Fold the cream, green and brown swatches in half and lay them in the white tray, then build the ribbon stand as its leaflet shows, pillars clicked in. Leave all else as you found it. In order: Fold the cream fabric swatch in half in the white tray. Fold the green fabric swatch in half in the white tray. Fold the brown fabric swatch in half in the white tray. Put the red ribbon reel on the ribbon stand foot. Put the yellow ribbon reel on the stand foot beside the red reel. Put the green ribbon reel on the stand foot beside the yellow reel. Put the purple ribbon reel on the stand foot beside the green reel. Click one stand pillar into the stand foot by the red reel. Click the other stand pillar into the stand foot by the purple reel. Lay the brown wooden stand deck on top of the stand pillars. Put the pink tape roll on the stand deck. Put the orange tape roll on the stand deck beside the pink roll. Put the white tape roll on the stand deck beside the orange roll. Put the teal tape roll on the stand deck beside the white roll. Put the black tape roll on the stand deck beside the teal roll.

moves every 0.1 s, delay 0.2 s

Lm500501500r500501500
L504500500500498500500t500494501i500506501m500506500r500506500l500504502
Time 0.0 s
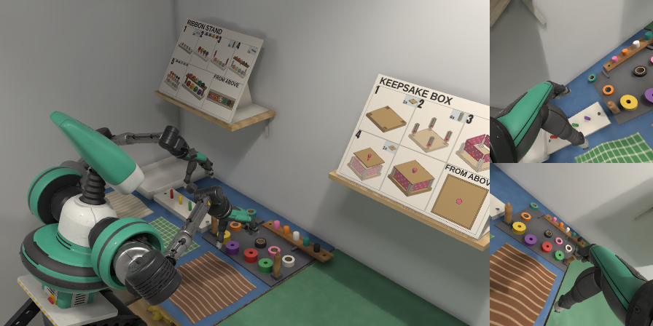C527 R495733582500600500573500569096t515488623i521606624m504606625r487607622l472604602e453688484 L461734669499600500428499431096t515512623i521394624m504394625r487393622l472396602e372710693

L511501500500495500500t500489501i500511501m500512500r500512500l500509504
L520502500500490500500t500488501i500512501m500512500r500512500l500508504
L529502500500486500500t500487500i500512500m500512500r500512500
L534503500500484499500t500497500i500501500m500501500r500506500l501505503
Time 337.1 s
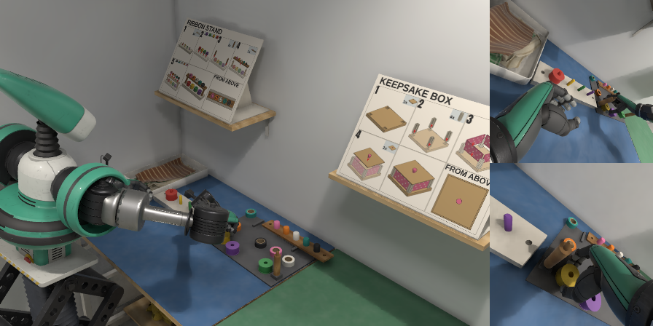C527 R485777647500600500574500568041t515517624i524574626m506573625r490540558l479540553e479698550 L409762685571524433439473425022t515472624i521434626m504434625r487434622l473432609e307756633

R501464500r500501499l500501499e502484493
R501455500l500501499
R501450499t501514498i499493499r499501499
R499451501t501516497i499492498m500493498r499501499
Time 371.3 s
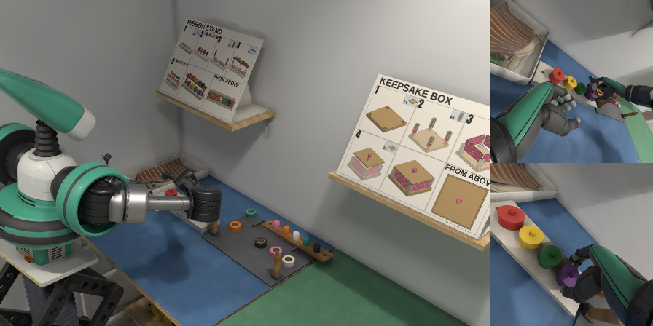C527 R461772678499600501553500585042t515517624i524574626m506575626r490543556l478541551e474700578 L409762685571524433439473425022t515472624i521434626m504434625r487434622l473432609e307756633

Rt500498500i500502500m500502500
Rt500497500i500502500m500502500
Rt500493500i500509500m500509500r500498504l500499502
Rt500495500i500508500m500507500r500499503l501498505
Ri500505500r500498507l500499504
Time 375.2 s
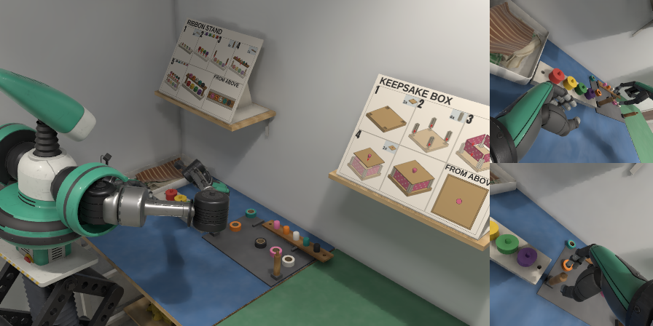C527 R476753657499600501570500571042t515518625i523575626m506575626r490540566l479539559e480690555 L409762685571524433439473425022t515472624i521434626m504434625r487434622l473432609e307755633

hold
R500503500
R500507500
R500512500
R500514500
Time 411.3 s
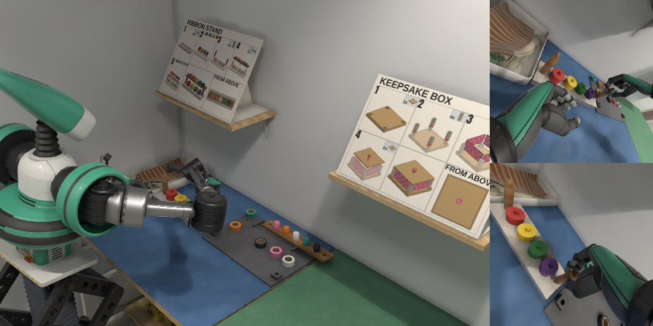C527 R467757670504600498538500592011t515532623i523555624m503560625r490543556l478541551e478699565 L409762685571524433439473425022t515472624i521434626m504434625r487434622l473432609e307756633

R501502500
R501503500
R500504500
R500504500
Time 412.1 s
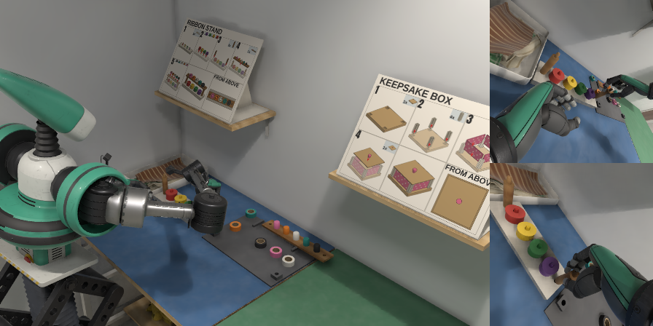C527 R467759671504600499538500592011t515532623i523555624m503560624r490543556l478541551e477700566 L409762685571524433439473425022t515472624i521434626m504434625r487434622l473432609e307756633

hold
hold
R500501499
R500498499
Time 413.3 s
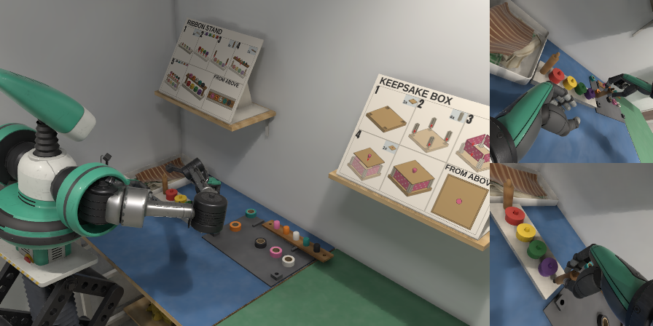C527 R468757671504600498538500592010t515532623i523554624m503560624r490543556l478541551e477699565 L409762685571524433439473425022t515472624i521434626m504434625r487434622l473432609e307756633

hold
hold
hold
hold
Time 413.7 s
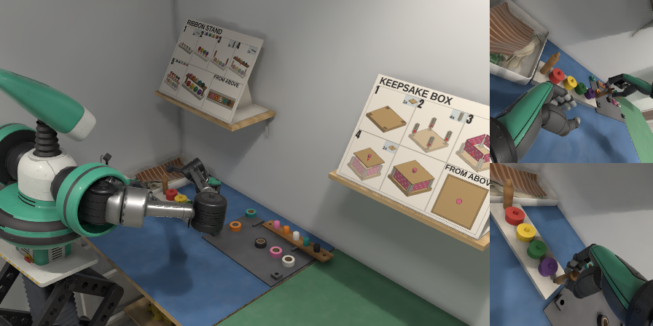C527 R468757671504600498538500592010t514532623i523553624m503560625r490543556l478541551e477699565 L409762685571524433439473425022t515472624i521434626m504434625r487434622l473432609e307756633

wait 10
R499500500
R499501499501500501500
R498501499501500502500
R499501499
hold
hold
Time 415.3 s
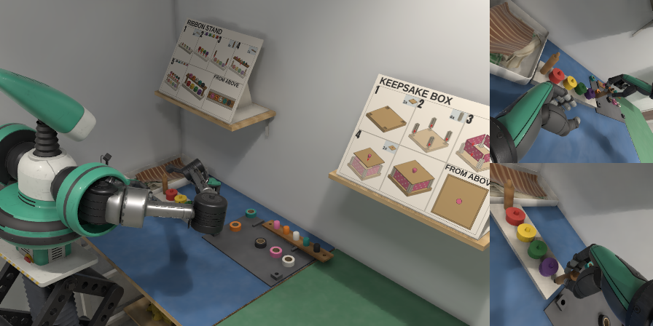C527 R467757670502600499538500592010t514532623i523553624m503561625r490543556l478541551e478699565 L409762685571524433439473425022t515472624i521434626m504434625r487434622l473432609e307756633

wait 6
R499500501
R498500501
R498502501
R499502500
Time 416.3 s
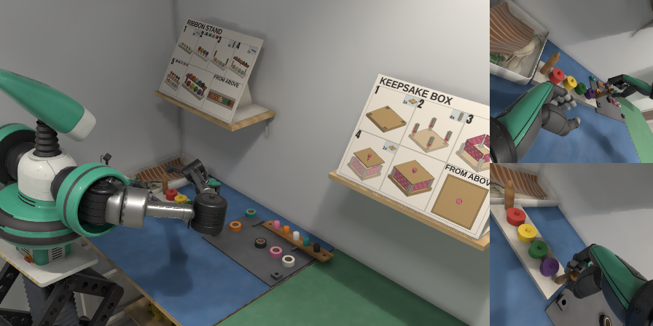C527 R467758671502600499538500592010t514532623i523553624m503561625r490543556l478541551e477700565 L409762685571524433439473425022t515472624i521434626m504434625r487434622l473432609e307756633

R500503500
R500503500
R500503499
R500502499
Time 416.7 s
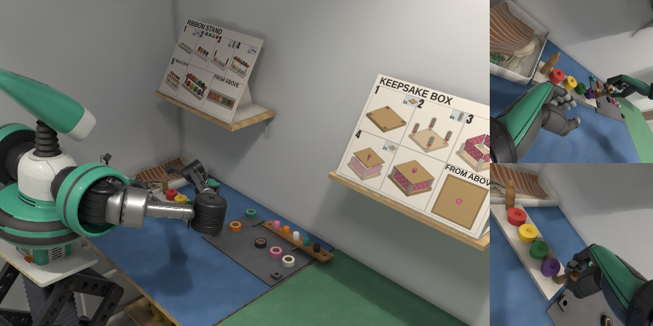C527 R467759671502600499538500592010t514532623i523553624m503561625r490543556l478541551e477700565 L409762685571524433439473425022t515472624i521434626m504434625r487434622l473432609e307756633

hold
R500502500
hold
hold
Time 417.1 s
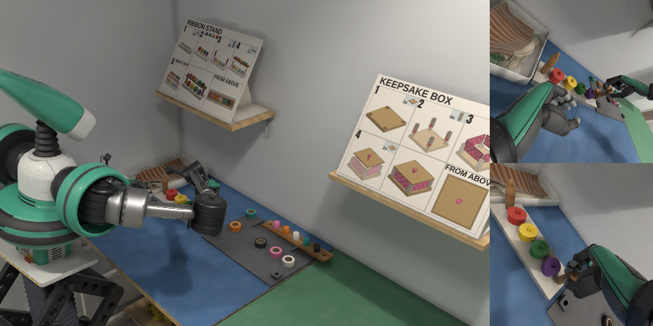C527 R467759671502600500538499592010t514532623i523553624m503561625r490543556l478541551e477700565 L409762685571524433439473425022t515472624i521434626m504434625r487434622l473432609e307756633

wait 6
R500501499500500501500
R500501499500500502500
hold
R500501499499500502500
hold
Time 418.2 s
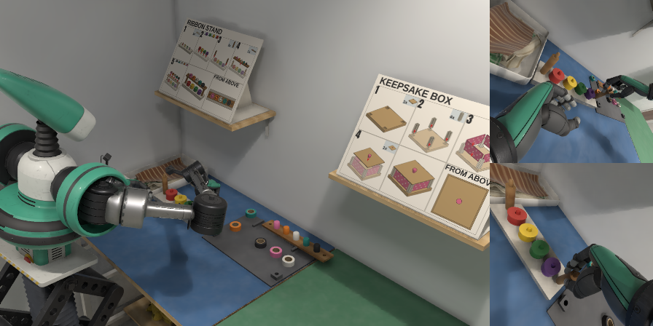C527 R467759671501600500538500592010t513532623i523553624m503561625r490543556l478541551e477700565 L409762685571524433439473425022t515472624i521434626m504434625r487434622l473432609e307756633

hold
R500501500
hold
hold
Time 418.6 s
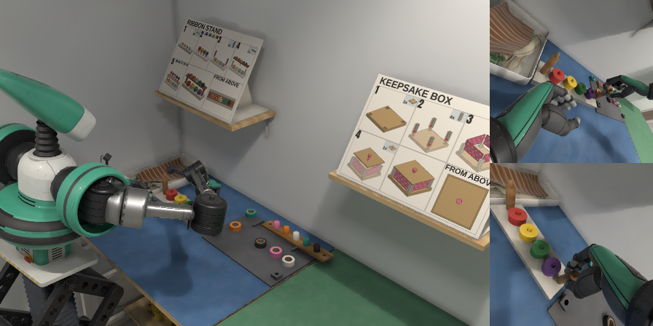C527 R467759670500600499538501592010t513532623i523553624m503561624r490543556l478541551e477700565 L409762685571524433439473425022t515472624i521434626m504434625r487434622l473432609e307756633

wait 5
R500502499
R501502499
hold
R501500499
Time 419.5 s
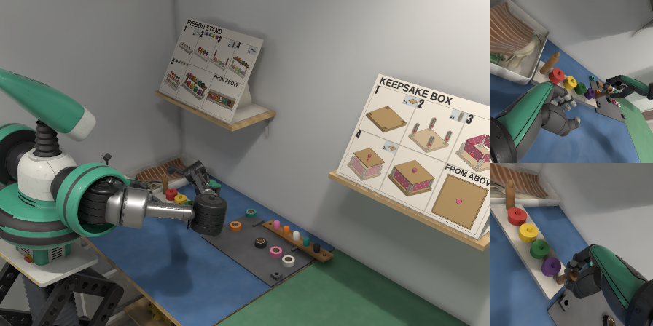C527 R467760670500600499538501592010t513532623i523553624m503561625r490543556l478541551e477701565 L409762685571524433439473425022t515472624i521434626m504434625r487434622l473432609e307756633

hold
hold
R500500500
hold
hold
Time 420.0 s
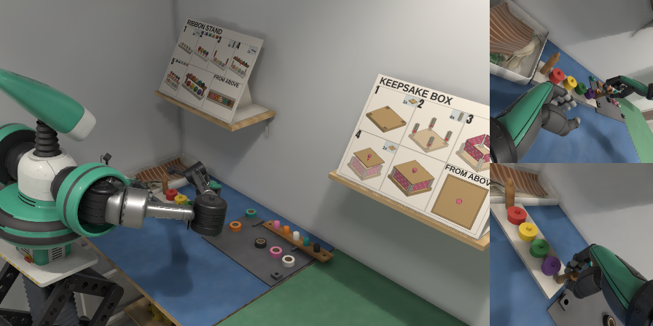C527 R467760670500600499538501592010t513532623i523553624m503561625r490543556l478541551e477701564 L409762685571524433439473425022t515472624i521434626m504434625r487434622l473432609e307756633

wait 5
R500501500
R500502500
R499503500
R499503500
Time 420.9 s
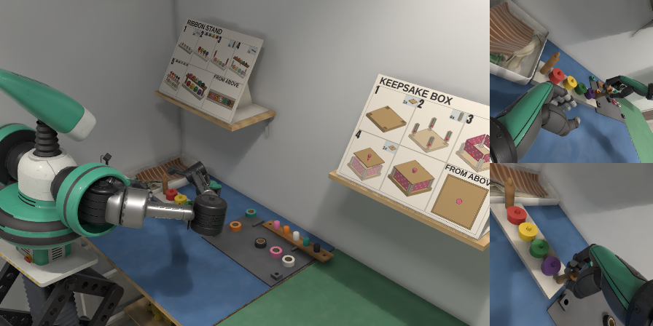C527 R467760670500600499538501592010t513532623i523553624m503561625r490543556l478541551e477701565 L409762685571524433439473425022t515472624i521434626m504434625r487434622l473432609e307756633

hold
R500501500
hold
hold
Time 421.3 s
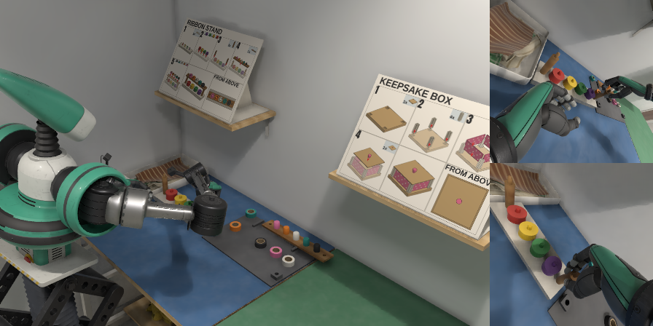C527 R467761670500600499538501592010t513532623i523553624m503561625r490543556l478541551e477701565 L409762685571524433439473425022t515472624i521434626m504434625r487434622l473432609e307756633

hold
R500500500
R500501500
R500502500
R500502500
hold
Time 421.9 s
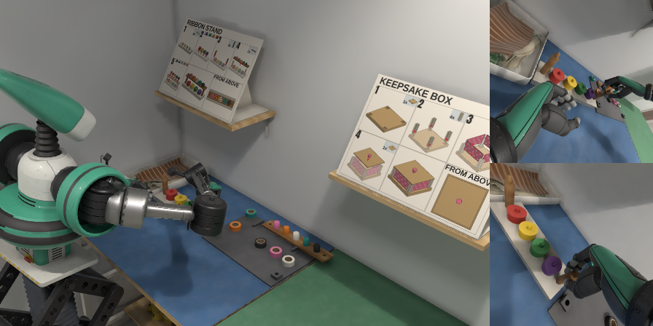C527 R467762671500600499538501592010t513532623i523553624m503561625r490543556l478541551e477701565 L409762685571524433439473425022t515472624i521434626m504434625r487434622l473432609e307756633

R500502499
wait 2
R500503499
R500504499
R500505499
R500506499
hold
Rt502531486i497489495
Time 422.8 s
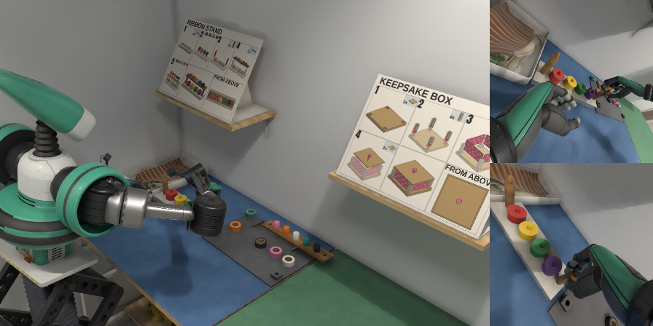C527 R467762671500600499538501592010t513532623i523553624m503561624r490543556l478541551e477702565 L409762684571524433439473425022t515472624i521434626m504434625r487434622l473432609e307756633

hold
hold
R500506499
R500507499
R500508499
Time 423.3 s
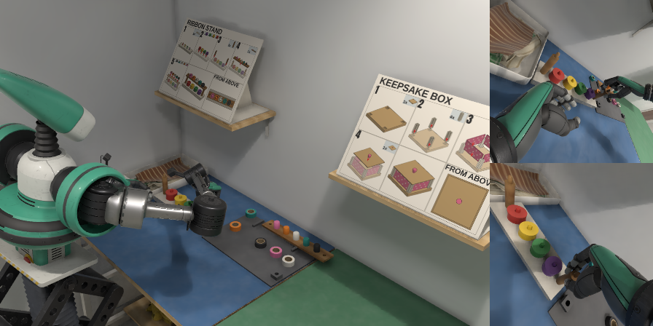C527 R467762671500600499538501592010t512532623i522553624m503561624r490543556l478541551e477702565 L409762685571524433439473425022t515472624i521434626m504434625r487434622l473432609e307756633

R501509499t504530487i499489496
hold
hold
hold
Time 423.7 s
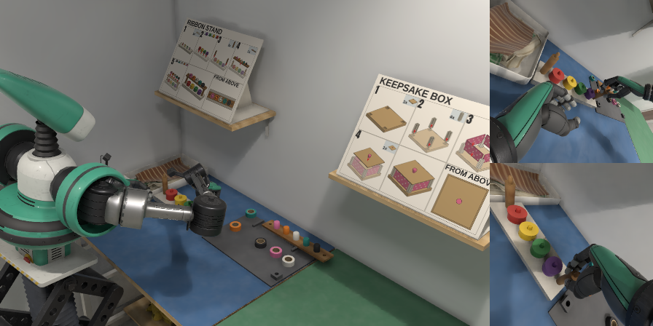C527 R467762671500600500538500593010t512532623i523553624m503561624r490543556l478541551e477702565 L409762684571524433439473425022t515472624i521434626m504434625r487434622l473432609e307756633

R500510498i497489495
hold
R500511498
R500511498
R501511498i499490496
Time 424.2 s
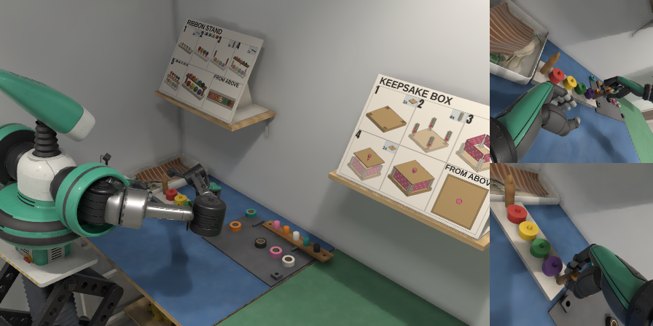C527 R467762671500600500538500593009t513532623i522553624m503561624r490543556l478541551e477702565 L409762684571524433439473425022t515472624i521434626m504434625r487434622l473432609e307756633

R501511498
hold
Rt506530487i498489494m502484493
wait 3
Rt503529487i497491496
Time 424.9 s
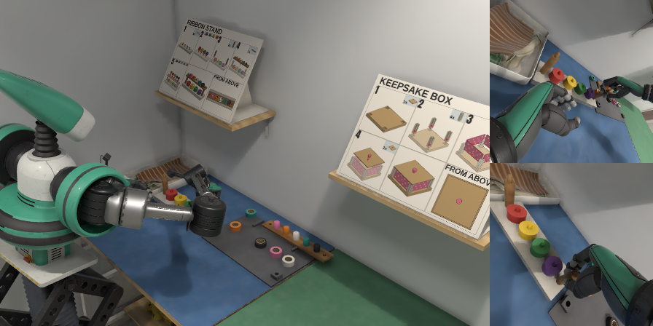C527 R467763671500600500538500593008t515533623i524551623m504561624r490543556l478541551e477702565 L409762684571524433439473425022t515472624i521434626m504434625r487434622l473432609e307756633

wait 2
R500510499
R500511499
R500512498
hold
R501512498
R501512499
Rt501525489m501482492
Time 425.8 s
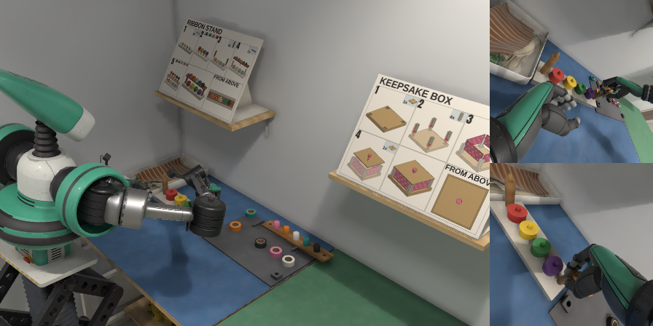C527 R467763671500600500538500593007t516534623i523550623m504562624r490543556l478541551e477703565 L409762684571524433439474425022t515472624i521434626m504434625r487434622l473432609e307756633

Rt499522490i498491496m500480492
Rt500523489m500483493
R503503496
R503501495
